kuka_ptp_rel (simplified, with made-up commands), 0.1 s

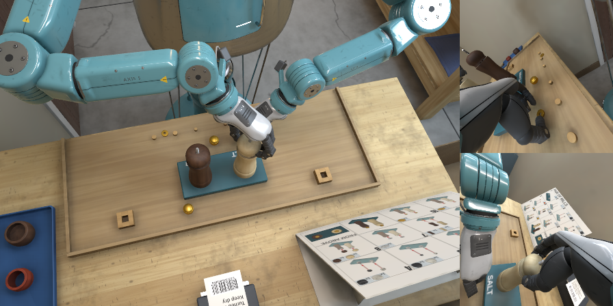R joints 80 32 -85 117 51 -63 43, 446 -16 170, 3 2 -100, 70 72 4, 40, tips 15 18 124, 24 73 125, 6 74 126. L joints 65 36 -97 113 51 -40 9, 353 26 18, 0 -1 -100, -26 97 -1, 16, tips 17 -25 106, 17 -69 107, 6 -43 74. Torso joints 342. Base. Camera 735 -155 819, -39 13 -91, 24 97 4

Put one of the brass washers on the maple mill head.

R: PTP_REL {A1 -0.01, A2 0.03, A3 0.00, A4 -0.06, A5 0.04, A6 0.06, A7 -0.07}
R: GRIP(25.8)
L: PTP_REL {A1 -0.09, A2 -0.15, A3 -0.07, A4 -0.35, A5 0.02, A6 0.18, A7 -0.13}
L: GRIP(15.8)
